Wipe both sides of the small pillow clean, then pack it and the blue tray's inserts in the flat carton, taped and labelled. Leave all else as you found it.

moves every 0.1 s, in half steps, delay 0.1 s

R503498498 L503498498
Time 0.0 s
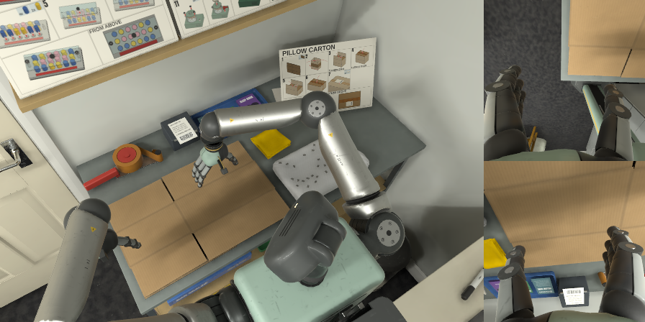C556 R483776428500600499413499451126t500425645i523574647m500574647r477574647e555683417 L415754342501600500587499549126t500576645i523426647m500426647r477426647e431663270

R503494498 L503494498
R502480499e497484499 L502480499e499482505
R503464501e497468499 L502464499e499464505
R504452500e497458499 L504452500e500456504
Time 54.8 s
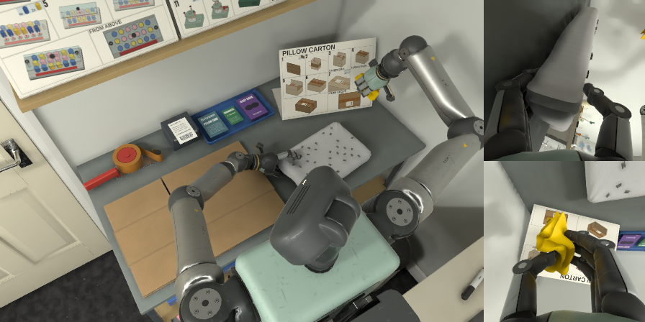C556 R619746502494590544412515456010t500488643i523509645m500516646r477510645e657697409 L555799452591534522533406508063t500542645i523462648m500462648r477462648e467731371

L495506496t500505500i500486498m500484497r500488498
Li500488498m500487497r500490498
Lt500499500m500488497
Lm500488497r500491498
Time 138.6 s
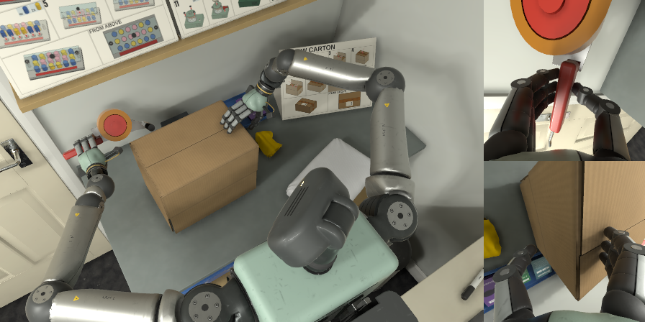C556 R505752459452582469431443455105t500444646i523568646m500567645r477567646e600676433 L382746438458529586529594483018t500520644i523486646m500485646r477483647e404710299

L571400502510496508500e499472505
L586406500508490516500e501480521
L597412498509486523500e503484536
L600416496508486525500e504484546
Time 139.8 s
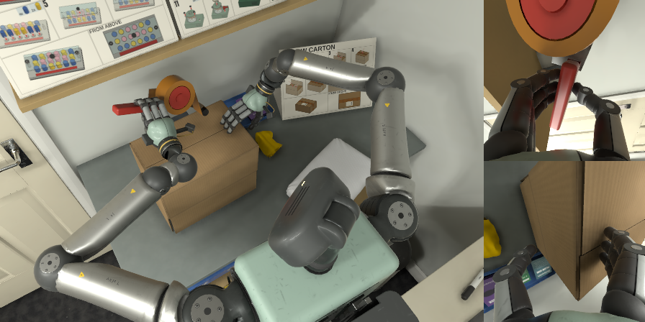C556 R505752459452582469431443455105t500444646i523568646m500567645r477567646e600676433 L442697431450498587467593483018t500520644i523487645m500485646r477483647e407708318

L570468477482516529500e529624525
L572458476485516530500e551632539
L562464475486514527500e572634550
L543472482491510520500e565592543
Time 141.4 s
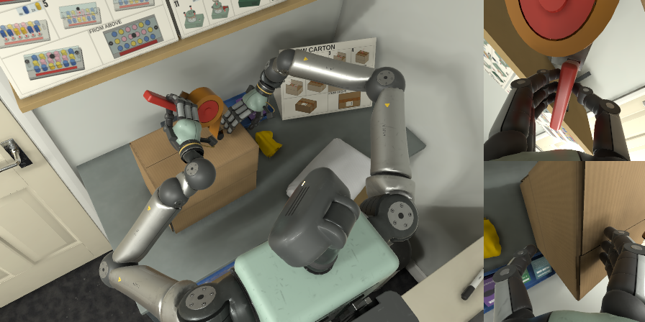C556 R505752459452582469431443455105t500444646i523568646m500567645r477567646e600676433 L460689425463501593440577476018t500520644i523487645m500485646r477483647e425746330

L499496498
hold
L497496499
hold
hold
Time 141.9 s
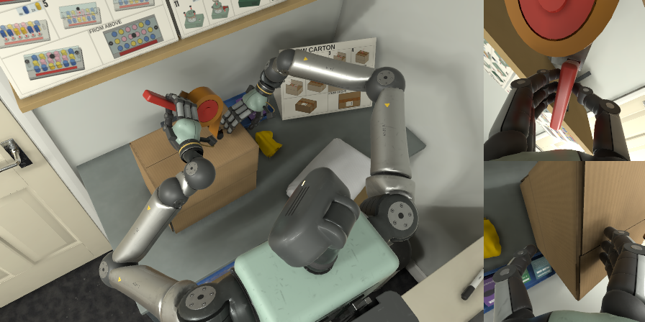C556 R505752459452582469431443455105t500444646i523568646m500567645r477567646e600676433 L459689425463501593441577476018t500520644i523487646m500485646r477483647e425746331

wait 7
Lt500476490i500507498m500513495r500517493
hold
hold
hold
hold
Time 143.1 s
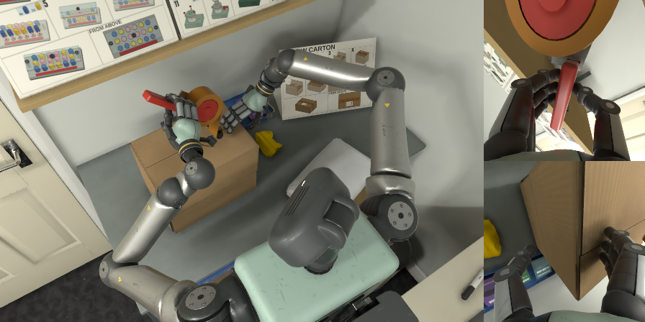C556 R505752459452582469431443455105t500444646i523568646m500567645r477567646e600676433 L459689425463501593441577476018t500521645i523488646m500486646r477483646e425746330

hold
hold
hold
hold
hold
hold
hold
hold
hold
hold
hold
hold
hold
hold
hold
hold
Li500505498
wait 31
Lt500475489i500504499r500517493
hold
hold
hold
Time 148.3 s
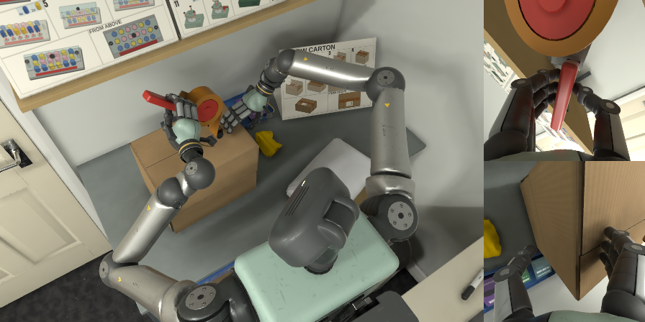C556 R505752459452582469431443455105t500444646i523568646m500567645r477567646e600676433 L459689425463501593441577476018t500521645i523487646m500486646r477484646e425746330

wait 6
L500504500503500498500
L499512503505500497500
L498516504505502497500
L495520503505502497500
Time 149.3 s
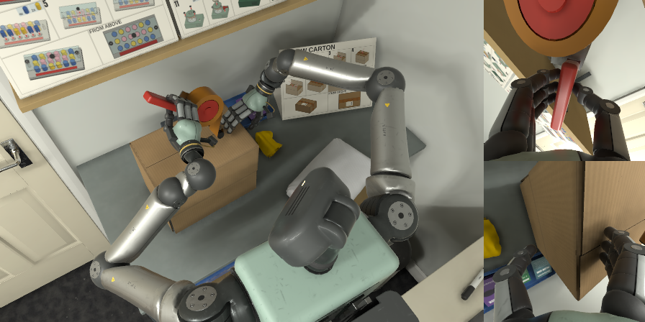C556 R505752459452582469431443455105t500444646i523568646m500567645r477567646e600676433 L459691426463499593441577477018t500521645i523487646m500486646r477484646e419739328

L500520504505502497500
L495520503505500497500
L496520505503500498500
L493518504503500498500
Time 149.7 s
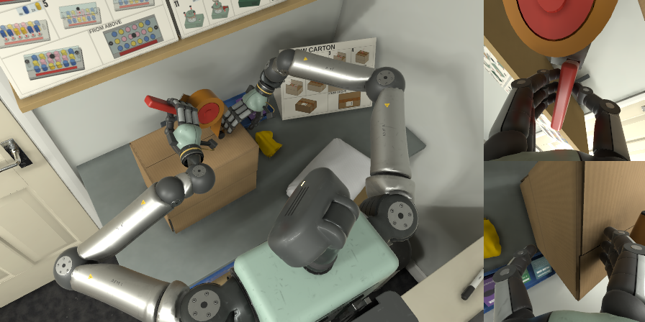C556 R505752459452582469431443455105t500444646i523568646m500567645r477567646e600676433 L459696427464496593441578480017t500521645i523487646m500486646r477484646e409713321

L496520505503502501500
L490516503500500507500
L491510501490500515500
L489508497486500520500
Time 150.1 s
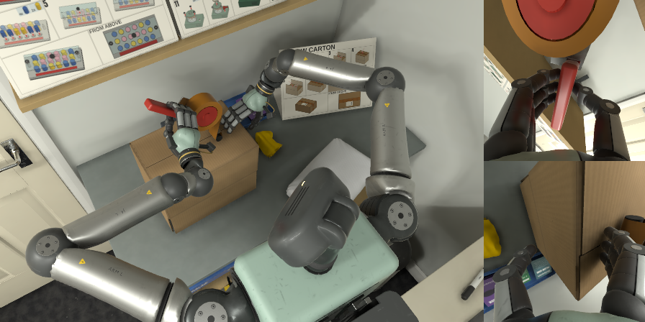C556 R505752459452582469431443455105t500444646i523568646m500567645r477567646e600676433 L458700428464494593438576481017t500521645i523487646m500486646r477484646e410683319

L478508490486500520500
L476502484490500515500t500476489i500510497r500513494
L468504477493500509500i500511496r500511495e503444450
L460504472e509412437
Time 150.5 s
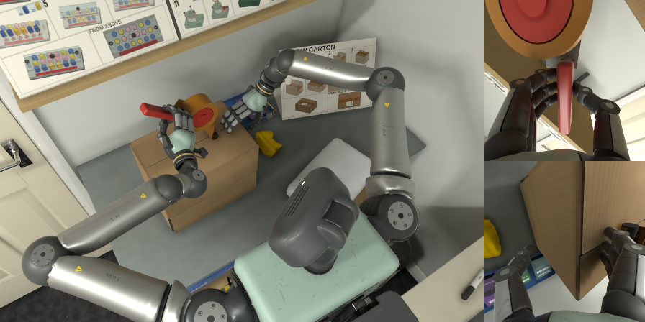C556 R505752459452582469431443455105t500444646i523568646m500567645r477567646e600676433 L454701426465498594429566475017t500520645i523483647m500486646r477488644e408687315

L451504469i500514495r500509497
L442508465
L438508462500500500500e484534426
L434508460502500499500e476570417
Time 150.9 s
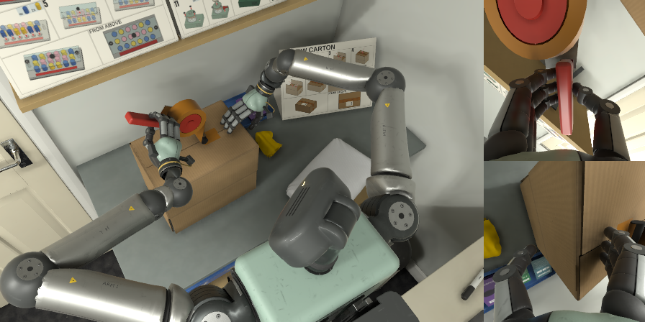C556 R505752459452582469431443455105t500444646i523568646m500567645r477567646e600676433 L444702420465499594428565474017t500520645i523483648m500486646r477489644e408674300

L433508458502500499500e483582410
L432506457502500499500e493578402
L433508458502500499500i500515494r500507497e503570407
L433512458502498499500e511562417
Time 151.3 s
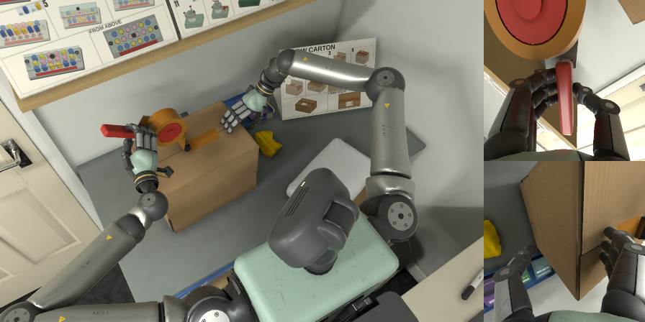C556 R505752459452582469431443455105t500444646i523568646m500567645r477567646e600676433 L428704410465497594431568476017t500520645i523482648m500486646r477489644e405694275

L436514459502498499500e515548424
L437514461502500496500
L440514461502500496500
L440516461504500495500i500517493r500506498
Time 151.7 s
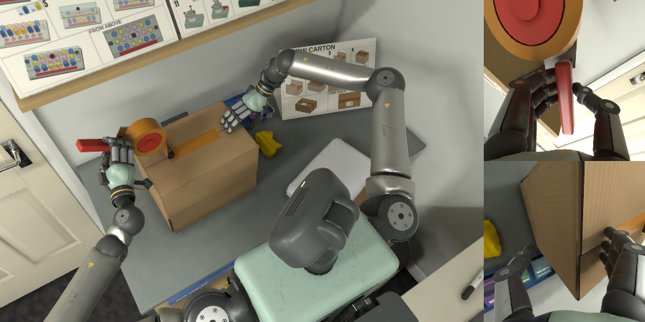C556 R505752459452582469431443455105t500444646i523568646m500567645r477567646e600676433 L415706402465496593433571478017t500520645i523482648m500486646r477489644e409701262

L440516461504500495500
L440516461503498493500
L441520463507498489500
L445528466516498476500
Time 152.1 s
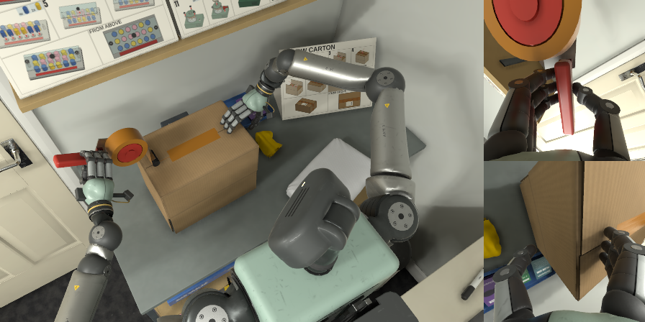C556 R505752459452582469431443455105t500444646i523568646m500567645r477567646e600676433 L400710392464495593440578481017t500520645i523482647m500486646r477489644e416708248

L453536468524498462500r500505499
L454540469530498452500
L458540472529498455500e497492502
L464540475526498461500i500511496r500510496e491488512
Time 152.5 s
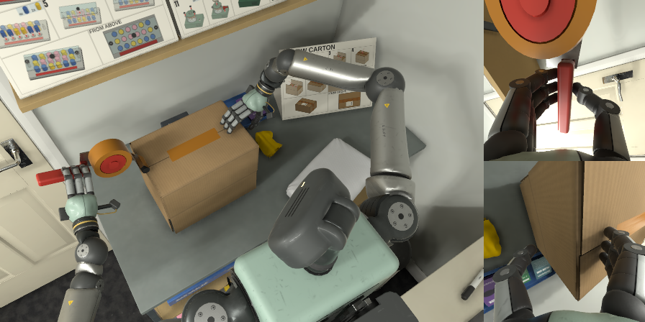C556 R505752459452582469431443455105t500444646i523568646m500567645r477567646e600676433 L390718386461490591463593495017t500520645i523485646m500486646r477486646e417709245

L468540477523498468500i500507498r500513495e489492516
L469538479519498473500i500504499r500516494e490496515
L473540481514498477500e490498518
L479538485512498481500e486498520
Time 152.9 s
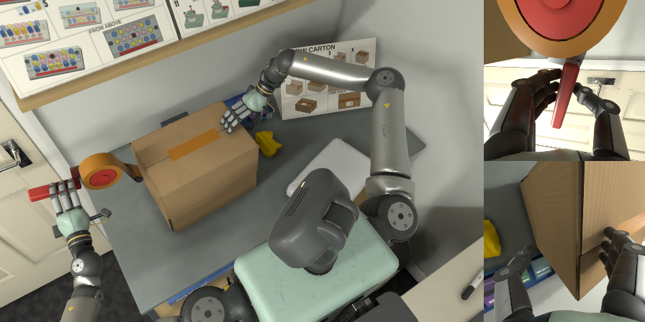C556 R505752459452582469431443455105t500444646i523568646m500567645r477567646e600676433 L382727381456486589488599510017t500520645i523488645m500486646r477483647e416707247

L490536492510500485500
L503532501507500489500
L510524506505500492500
L510514506
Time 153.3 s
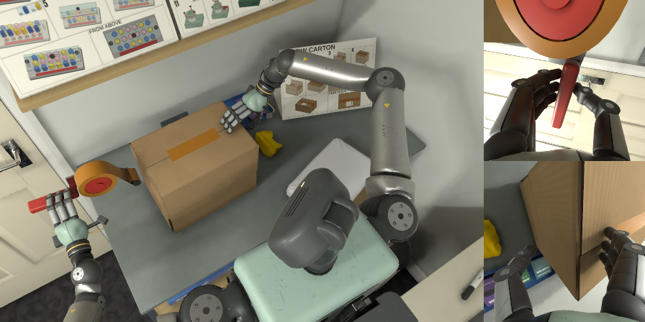C556 R505752459452582469431443455105t500444646i523568646m500567645r477567646e600676433 L379736379455484588498599516017t500520645i523488645m500486646r477483647e413707252

L507508503502498496500
L504502502504498495500
L503498501502500496500
hold
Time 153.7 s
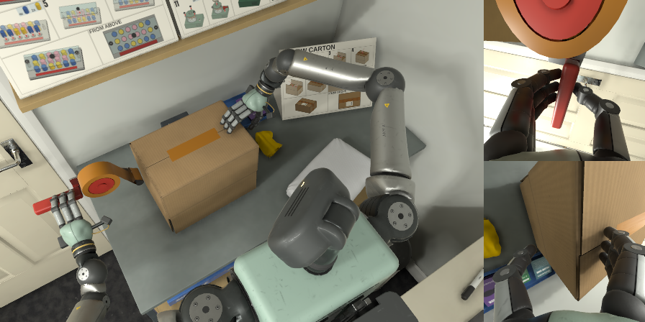C556 R505752459452582469431443455105t500444646i523568646m500567645r477567646e600676433 L381739379454484587500598518017t500520645i523488645m500486646r477483647e412708255

hold
L503496501
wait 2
L505496501
L508496505502500496500
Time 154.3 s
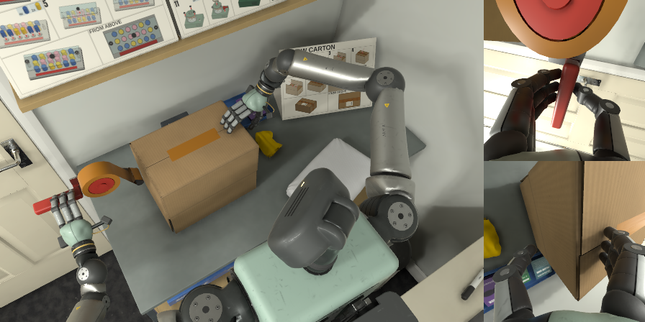C556 R505752459452582469431443455105t500444646i523568646m500567645r477567646e600676433 L380739379454484587500598518017t500520645i523488645m500486646r477483647e412708255

L510498506
L510498506
L510496506
L512496504
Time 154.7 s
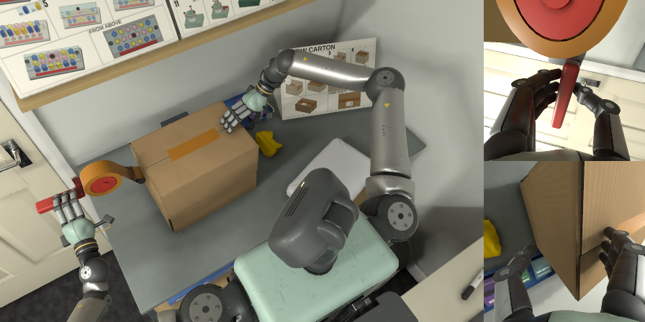C556 R505752459452582469431443455105t500444646i523568646m500567645r477567646e600676433 L382739380454484587501598518017t500520645i523488645m500486646r477483647e411708256

L512498504
L510498506i500504499r500516493
L511498507
R503500501500500500500 L502496499
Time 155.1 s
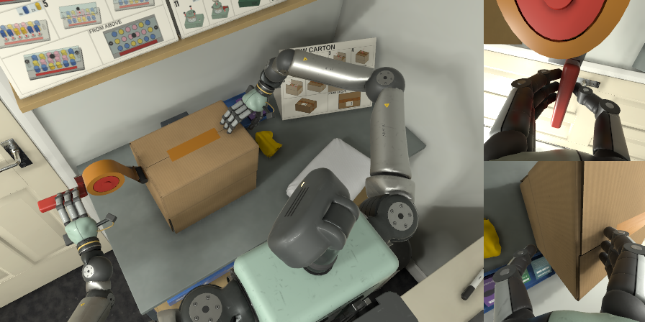C556 R505752459452582469431443455105t500444646i523567646m500567645r477567646e600676433 L383739381453484587500598518017t500520645i523488645m500486646r477483647e411708257

hold
hold
R503502498 L504496500
hold
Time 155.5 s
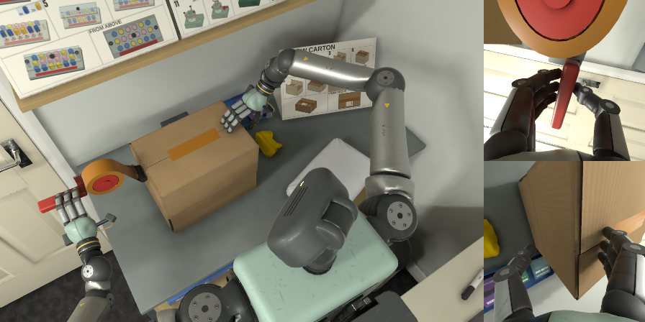C556 R504752459451582469432442455103t500444646i523566646m500565646r477565646e600677433 L383738381454484587501598518017t500520645i523488646m500486646r477483646e411708256

hold
hold
L505498501500500500500
L508496502499500503500
L509496504498500504500
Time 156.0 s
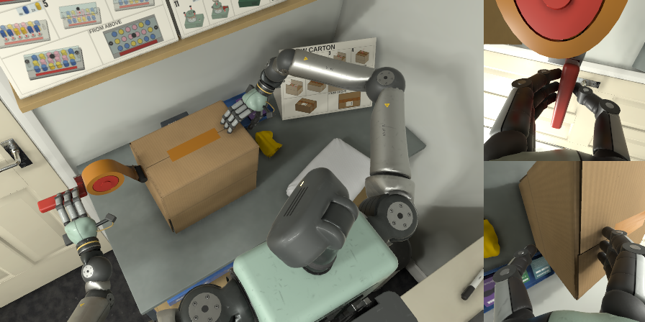C556 R504752459452582469431443455103t500444646i523565646m500564646r477564646e600676433 L383739381454484587500598517017t500520645i523488646m500486646r477483646e411708257

L507496503498502504500
L507498503498502504500
L508500502497500507500
L508504502497500507500
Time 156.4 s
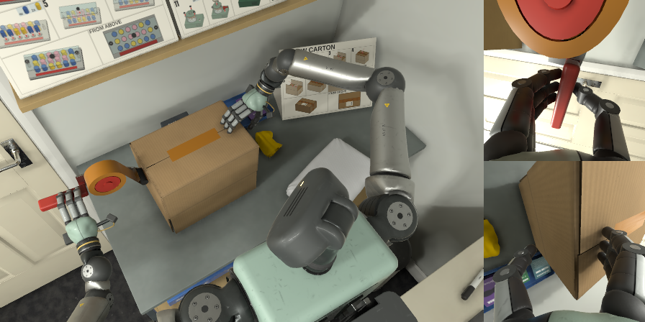C556 R504752459452582469431443455102t500444646i523565646m500564646r477564646e600676433 L384739382455485588496599515017t500520645i523488646m500486646r477483646e411708256

L505506501497500507500
L505506501497500507500
L505506501496500505500
L507508500496500505500
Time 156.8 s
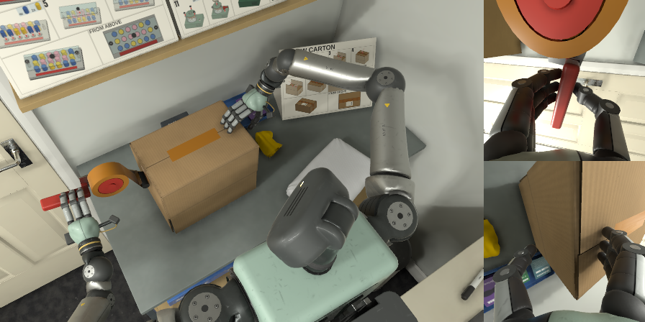C556 R504752459452582469431443455102t500444646i523565646m500564646r477564646e600676433 L385741382456485589489599511017t500520645i523488646m500486646r477483646e410709258

L508508502497500507500
L509508504498500504500
L508506502
L505502501500500500500
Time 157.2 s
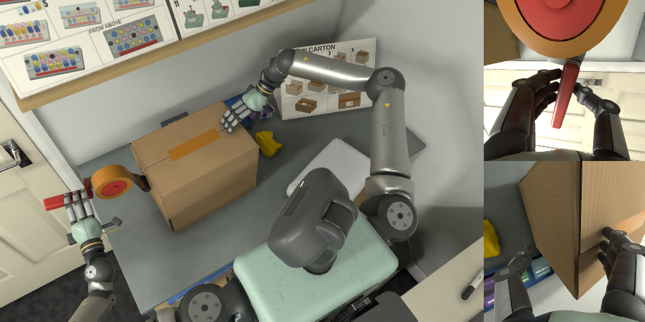C556 R504752459452582469431443455102t500444646i523565646m500564646r477564646e600676433 L386743383457486589484598508017t500520645i523488646m500486646r477483646e410709259

hold
hold
hold
hold
hold
hold
hold
hold
hold
hold
hold
hold
hold
hold
Li500503499r500517493
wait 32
L494498494503496493500
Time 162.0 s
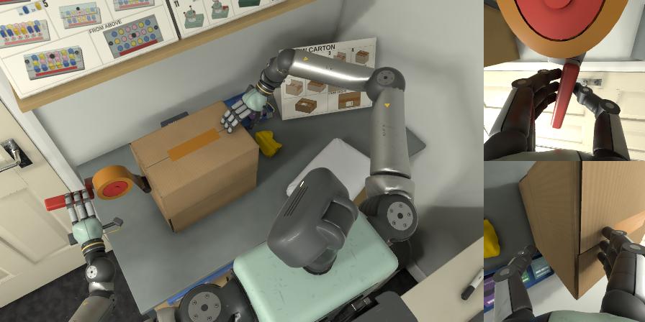C556 R504752459452582469431443455102t500444646i523565646m500564646r477564646e600676433 L386744383457486589483598507017t500520645i523488646m500486646r477483646e410709260

L484500489504494488500i500502500r500518493
L467496480504492484500
L453482472504490484500
L449446470503492489500
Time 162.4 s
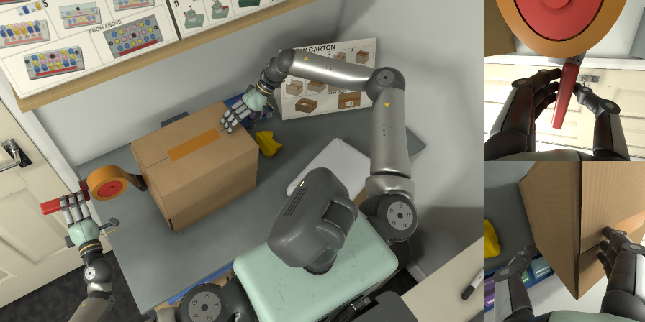C556 R504752459452582469431443455102t500444646i523565646m500564646r477564646e600676433 L380744380451488587491599508017t500520645i523488646m500486646r477483646e411708256

L455412471501496495500
R504502500 L474396480502498499500
R504498500 L503400498502502503500
R504482500 L540412525503504510500
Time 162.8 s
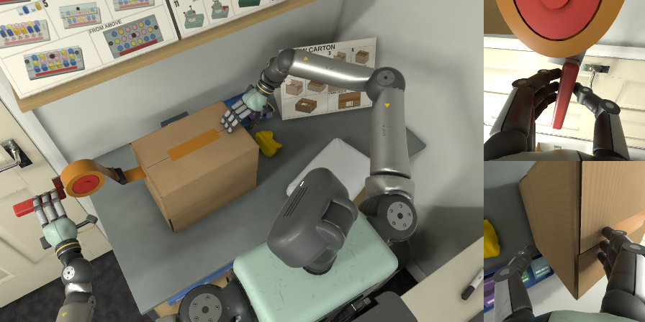C556 R505751459452582469431443455102t500444646i523565646m500564646r477564646e600676433 L372729375449489585492599508017t500520645i523488646m500486646r477483646e417706245

R509468492499502503500i500497501 L577428547505506513500
R528470460492508514500t500501500m500498500r500497500 L600440562508506514500
R549484426487514524500t500502500i500498500m500498500r500498500 L612440566508506514500
R561500410483516531500t500503500i500498500m500497500r500497500e647568473 L617442563505506516500
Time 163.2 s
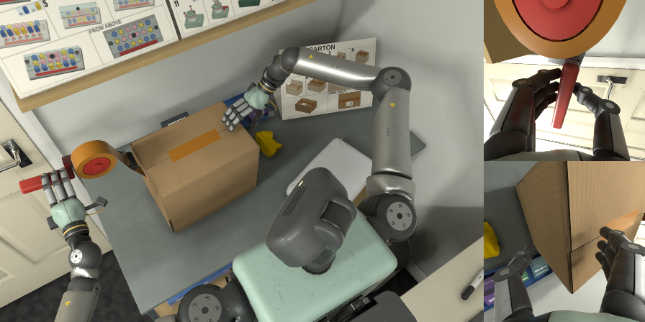C556 R506747456448579469432439459099t500444646i523562647m500561647r477561647e608677432 L385713384453482587483598512017t500520645i523488646m500486646r477484646e415705248

R558510414483514531500t500495499i500501500m500500499r500500499e631566462 L618442558503508517500
R539520437487510522500t500498499i500498500m500497500r500497500 L616444554500508516500
R517526469493504511500t500499499i500495499m500496500r500496500 L611446550496508516500
R503528489i500491499m500495500r500495500 L614448551494508517500e475490599
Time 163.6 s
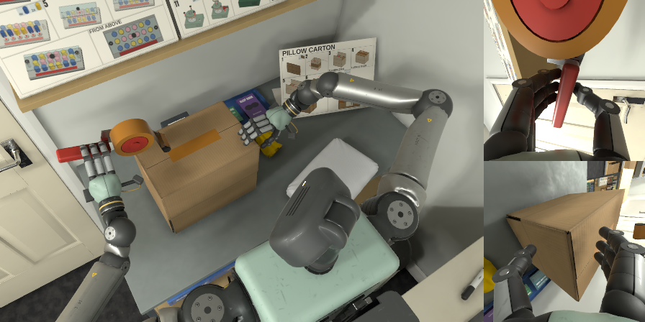C556 R517748439430564468442423472098t500443646i523562647m500559647r477558647e635690425 L411701397461475589471595514017t500520645i523488646m500486646r477483646e408706264

R500524496t500502500i500497500m500495500r500496500 L615446548495508519500e480486607
R502516496t500502500i500496500m500496500r500497500 L621442547495508519500e486486618
R505508497i500499500m500499500r500501500 L622444544494506517500i500504499m500512496e495480624
R505508497t500500501m500498500r500498500 L621446547494506517500e504472632
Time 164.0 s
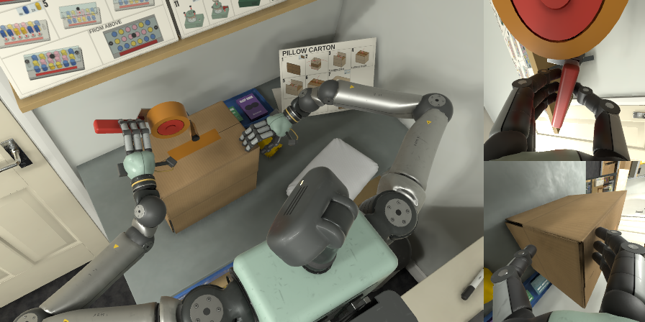C556 R517753438429562467444421474093t500445645i523556647m500555646r477555647e637693425 L439688410471475592455589510017t500520645i523488646m500486646r477484646e403702294

Rt500503501i500496501m500496501r500496501 L619450550491504517500e516462637
L612464559490500518500e536450658
Rt500503500 L605480563487496517500e562420666
L591498562486494515500e581386636
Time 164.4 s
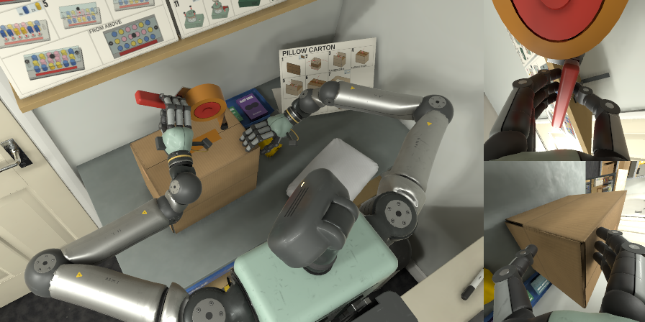C556 R517753438428562467444421474092t500446646i523557647m500556646r477556647e637693425 L461680420476477594444583506017t500520645i523488647m500486646r477484646e407695317

Rr500496500 L572504555488490512500e579394602
R502504496i500496500 L559508549488488512500e571450584
R502504496501502497500r500495500 L567516558487486513500
R501504497 L583524576481484516500
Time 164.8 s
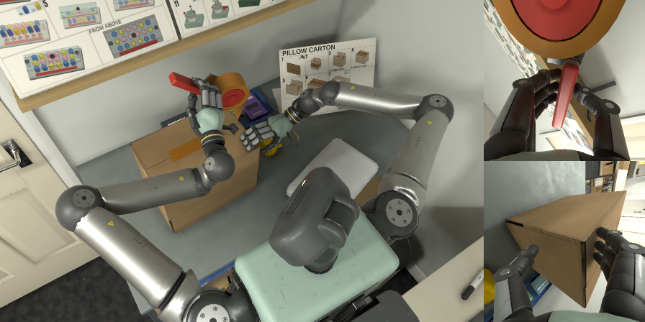C556 R518753438428561467445421474091t500448646i523557647m500557647r477556647e637693425 L478681434472484595435575493017t500520645i523488647m500486646r477484646e424675341

L590524584480482517500
L582522575480484514500
L562514554486488511500
L537508531492492507500
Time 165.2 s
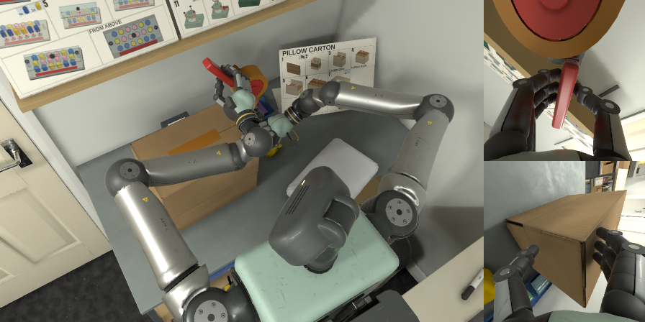C556 R518754438428561467445421474090t500448646i523557646m500556647r477556646e637693425 L498687453460495592427562472017t500520645i523488647m500486646r477484646e447685366

L515502514498496504500
hold
L499498498
hold
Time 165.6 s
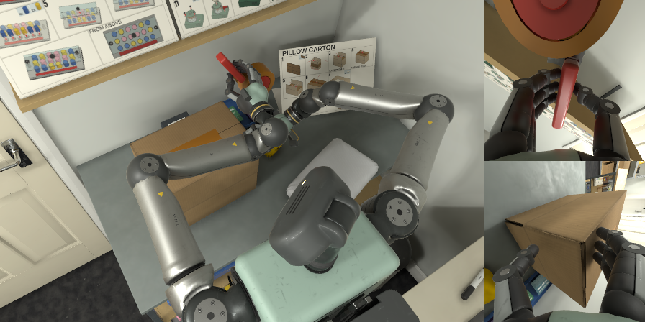C556 R517754438428561467444421474090t500448646i523557646m500556647r477556646e637693425 L501688456457496590426559468017t500520645i523488647m500486646r477484646e450687368

Li500505498m500511496
hold
hold
L499498494
hold
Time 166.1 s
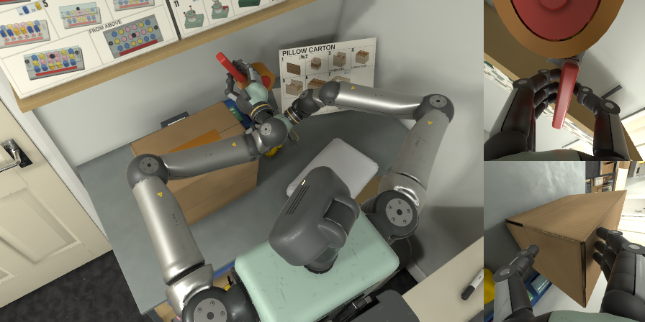C556 R518753438428561467444421474090t500448646i523557646m500556647r477556646e637693425 L501688457458496590426559468017t500520645i523488647m500486646r477484646e450687368

L500496496
hold
hold
hold
hold
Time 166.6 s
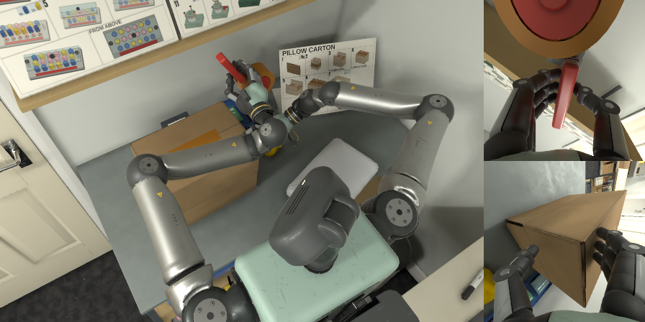C556 R518753438428561467444421474090t500448646i523557646m500556647r477556646e637693425 L501688456458496590426559468017t500520645i523488647m500486646r477484646e450687368

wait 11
Li500506497r500517493
hold
hold
hold
hold
hold
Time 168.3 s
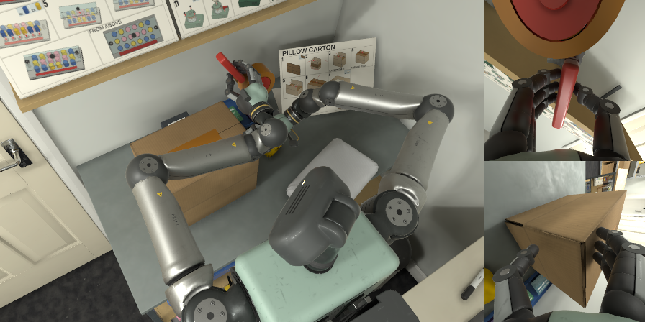C556 R518753438428561467444421474090t500448646i523557646m500556647r477556646e637693425 L501688456458496590426559468017t500520645i523488646m500486646r477484646e450687368

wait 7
L500498496
R502508496 L501508497500500500500
R502512496 L501520497499500503500
R502514499 L503536498499500505500e510500506
R502516499 L505546497496500509500e514498508
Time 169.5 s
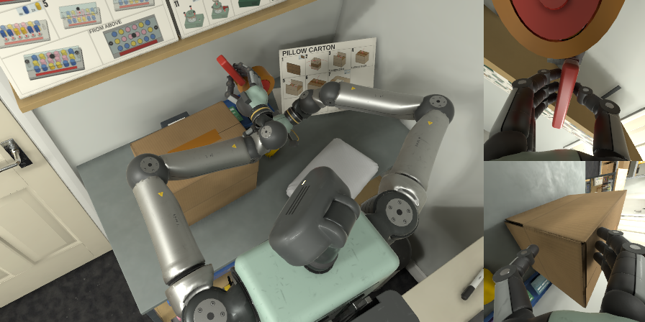C556 R518754438428561467445421474092t500448646i523558646m500558646r477557646e637693425 L502693456458495591424557468017t500520645i523488646m500486646r477484646e451686368

R501516497 L502544496494500513500
L495532496491500517500
Rm500492501 L488518491486500523500
L484506489481502527500
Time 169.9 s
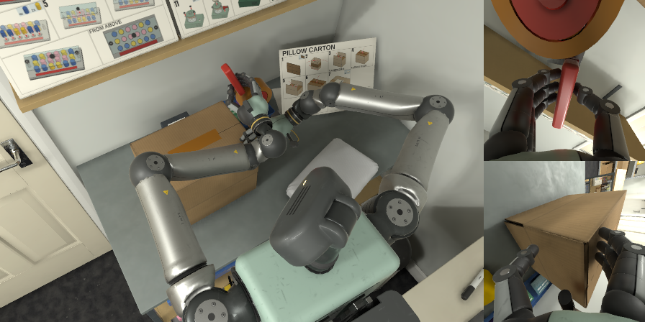C556 R518754438427560467446420474093t500448646i523560646m500559646r477559646e637693425 L502701456458496591418545464017t500520645i523488646m500486646r477484646e452686369

L483498487480502528500
L486498488481500530500
L488502491483500526500i500511496r500513494
L490506492486502520500i500515494r500511495
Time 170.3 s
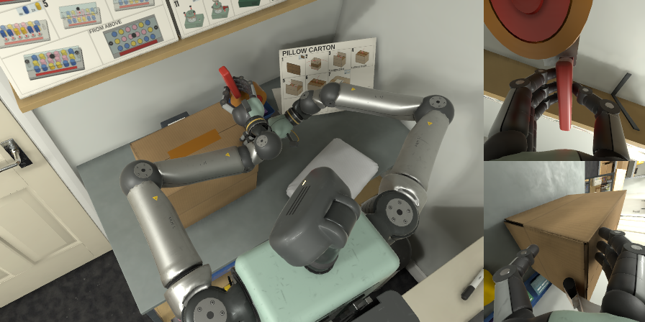C556 R518754438427560467446420474093t500448646i523560646m500559646r477559646e637693425 L499701454459500591411521460017t500519644i523482648m500485646r477488645e446691366

L494500494490502515500
L495490496493500511500i500519492m500513495r500508496
L495480496496498509500
L492476495495498508500t500478490i500521491r500507497
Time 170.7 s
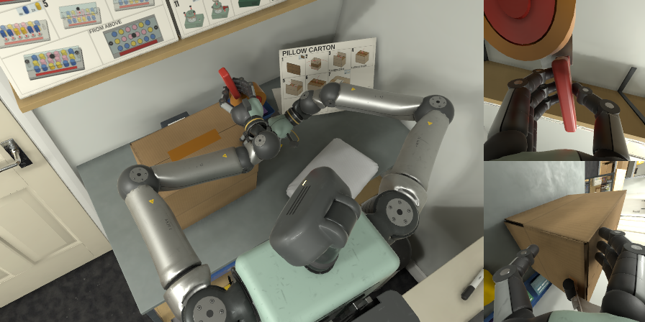C556 R518755438427560467446420474093t500448646i523560646m500559646r477559646e637693425 L499701454460503592409511460017t500519644i523479648m500485646r477490644e443695365

L491474493498500504500
L485480490503500498500
L478484483508500490500i500523491r500505498
L473490479511498484500
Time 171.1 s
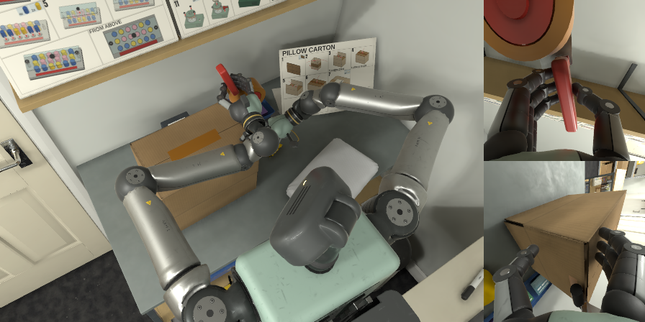C556 R518755438427560467446420474093t500448646i523560646m500559646r477559646e637693425 L497697453460502592409514460017t500519644i523479648m500485646r477490644e442695364

L468496477510498482500
L468500477510498485500e483476482
L466502478509498488500e484472481
L468502477507500489500e483478482
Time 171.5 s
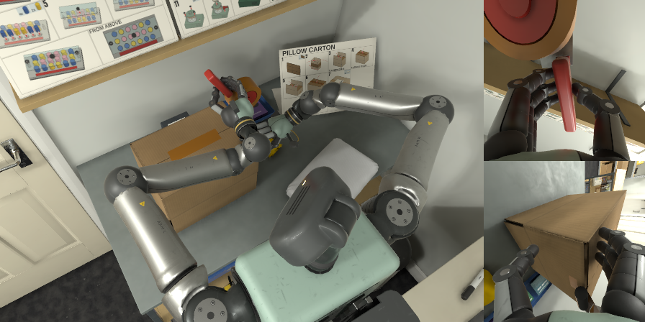C556 R518755438427560467446420474093t500448646i523560646m500559646r477559646e637693425 L491696449459499591413529461017t500519644i523480648m500485646r477489644e438689361

L463506473506500490500e477484477
L459506471507498491500e472482472
L455506468504498495500e472482468
L452506466502498496500i500523490r500504499e469484463
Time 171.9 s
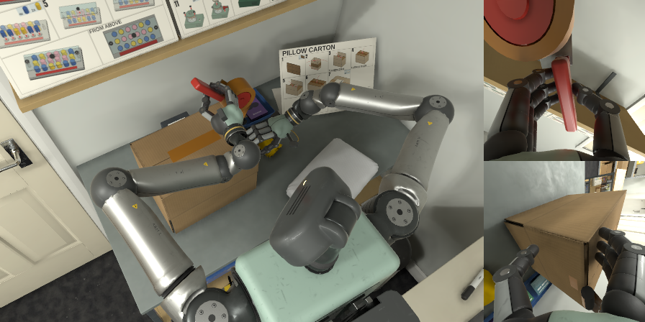C556 R518755438427560467446420474093t500448646i523560646m500559646r477559646e637693425 L483697443459497591416540464017t500519644i523479648m500485646r477490644e432681354

L446506465501498497500e465486460
L442508462502498499500e462484453
L442510462502500499500e463486450
L441510460499500498500e464492447
